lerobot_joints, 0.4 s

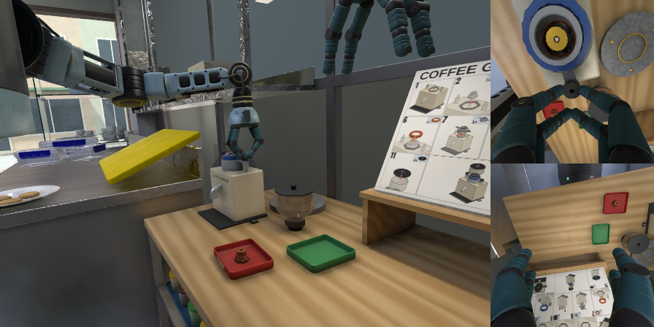R joints 98 12 -74 57 -93 109 136, 565 -79 389, 0 0 -100, 0 100 0, 112, tips 19 -66 131, 19 66 131, -19 66 131, -19 -66 131. L joints 68 54 -64 78 -100 93 14, 538 349 205, -1 -8 -100, 99 -11 0, 18, tips 19 16 130, 19 -18 131, -19 -7 127, -19 4 126. Torso joints 739. Base. Camera 256 -387 324, 35 92 -18, 93 -36 -6
{"right_j1.pos": 98.3, "right_j2.pos": 11.9, "right_j3.pos": -74.3, "right_j4.pos": 57.1, "right_j5.pos": -92.7, "right_j6.pos": 109.0, "right_j7.pos": 135.9, "right_grip.pos": 100, "right_thumb_x.pos": 18.6, "right_thumb_y.pos": -65.8, "right_thumb_z.pos": 131.2, "right_index_x.pos": 18.6, "right_index_y.pos": 65.7, "right_index_z.pos": 131.2, "right_middle_x.pos": -18.6, "right_middle_y.pos": 65.7, "right_middle_z.pos": 131.2, "right_ring_x.pos": -18.6, "right_ring_y.pos": -65.7, "right_ring_z.pos": 131.2, "left_j1.pos": 67.7, "left_j2.pos": 54.4, "left_j3.pos": -64.1, "left_j4.pos": 77.7, "left_j5.pos": -99.6, "left_j6.pos": 93.1, "left_j7.pos": 14.0, "left_grip.pos": 16, "left_thumb_x.pos": 18.6, "left_thumb_y.pos": 16.3, "left_thumb_z.pos": 130.0, "left_index_x.pos": 18.6, "left_index_y.pos": -17.9, "left_index_z.pos": 130.5, "left_middle_x.pos": -18.6, "left_middle_y.pos": -6.7, "left_middle_z.pos": 126.6, "left_ring_x.pos": -18.6, "left_ring_y.pos": 4.5, "left_ring_z.pos": 126.3, "t1.pos": 738.7, "forward.pos": 0.0, "left.pos": 0.0, "turn_left.pos": 0.0}

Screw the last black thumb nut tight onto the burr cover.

{"right_j1.pos": 98.3, "right_j2.pos": 11.8, "right_j3.pos": -74.3, "right_j4.pos": 57.0, "right_j5.pos": -92.8, "right_j6.pos": 109.0, "right_j7.pos": 135.8, "right_grip.pos": 100, "right_thumb_x.pos": 18.6, "right_thumb_y.pos": -65.8, "right_thumb_z.pos": 131.2, "right_index_x.pos": 18.6, "right_index_y.pos": 65.7, "right_index_z.pos": 131.2, "right_middle_x.pos": -18.6, "right_middle_y.pos": 65.7, "right_middle_z.pos": 131.2, "right_ring_x.pos": -18.6, "right_ring_y.pos": -65.7, "right_ring_z.pos": 131.2, "left_j1.pos": 69.6, "left_j2.pos": 55.0, "left_j3.pos": -67.0, "left_j4.pos": 77.5, "left_j5.pos": -99.3, "left_j6.pos": 96.6, "left_j7.pos": -45.6, "left_grip.pos": 3, "left_thumb_x.pos": 18.6, "left_thumb_y.pos": 1.9, "left_thumb_z.pos": 124.4, "left_index_x.pos": 18.6, "left_index_y.pos": 5.8, "left_index_z.pos": 120.4, "left_middle_x.pos": -18.6, "left_middle_y.pos": 4.3, "left_middle_z.pos": 120.7, "left_ring_x.pos": -18.6, "left_ring_y.pos": -6.1, "left_ring_z.pos": 120.3, "t1.pos": 738.7, "forward.pos": -0.1, "left.pos": 0.0, "turn_left.pos": 0.0}
